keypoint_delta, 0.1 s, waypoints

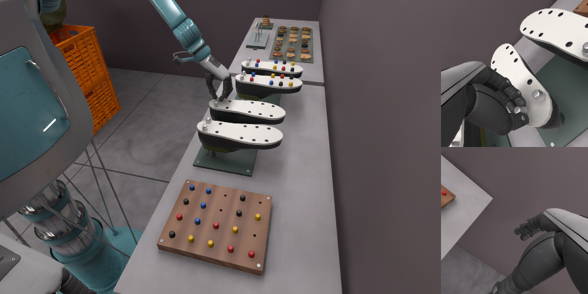R -199 346 96, 0 100 0, 94 0 -34, 96, tips 15 -12 123, 21 106 124, 4 106 125. L -14 464 761, -1 100 0, -95 -1 30, 9, tips 15 -35 124, 24 -58 125, 6 -59 125. Base. Camera 586, -1 68 73, 100 1 0

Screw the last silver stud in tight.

R500500500 L501500501510500500490500498t500486496i499507498m500509496 B500500500
